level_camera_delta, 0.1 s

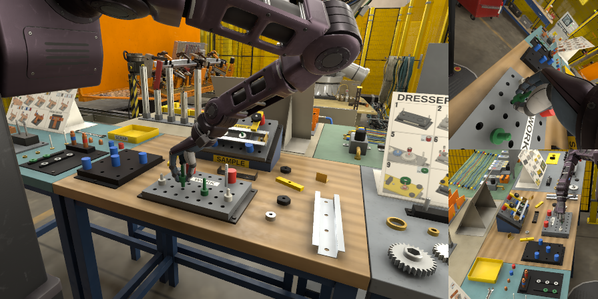R -100 306 629, -2 100 0, -91 -2 40, 12, tips 13 25 104, 21 49 106, 5 49 105, -9 36 47, -18 35 43. Base. Camera 366, 1 34 94, 100 -2 0

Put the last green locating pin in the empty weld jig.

R500501499500500500488t502514496i498492497m500494497r500500500l500500500 B500500500
